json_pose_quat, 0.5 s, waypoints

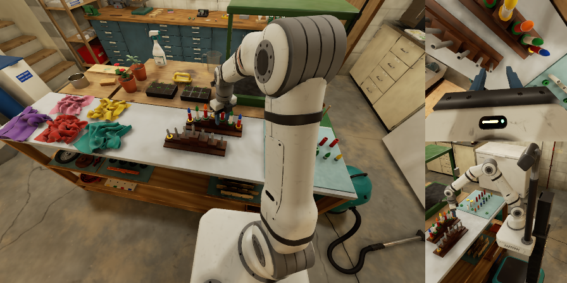R 548 176 180, 0 1 -100, 64 -77 0, 46. Base. Camera -1 159 707, 62 7 -79, 11 -99 0
{"arm": {"position": [0.548, 0.176, 0.180], "rotation": [0.002, -0.940, -0.341, -0.001], "gripper": 0.046}, "base": [0.000, 0.000, 0.000]}

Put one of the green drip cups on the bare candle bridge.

{"arm": {"position": [0.563, -0.018, 0.139], "rotation": [0.002, -0.976, -0.216, -0.001]}}
